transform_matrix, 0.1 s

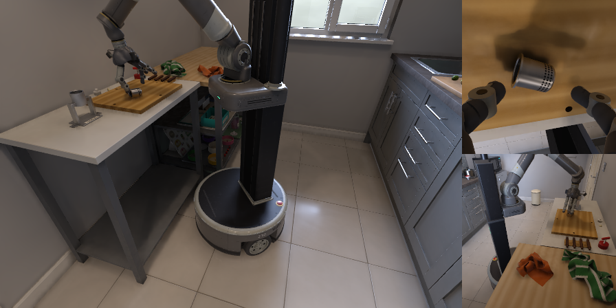R 485 -255 948, -14 -5 -99, -73 -67 14, 82, tips 0 -54 175, 30 124 157, 0 51 178, -30 124 157. Base. Camera 479 989 1315, -32 -76 -56, -93 38 1
matrix: 0.670 -0.729 -0.140 0.485 -0.741 -0.670 -0.054 -0.255 -0.054 0.140 -0.989 0.948; gripper: 0.082; thumb: 0.000 -0.054 0.175; index: 0.030 0.124 0.157; middle: 0.000 0.051 0.178; ring: -0.030 0.124 0.157
base: 0.000 0.000 0.000

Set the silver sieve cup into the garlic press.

matrix: 0.825 -0.525 -0.210 0.490 -0.539 -0.842 -0.012 -0.254 -0.170 0.123 -0.978 0.953; thumb: 0.000 -0.054 0.176
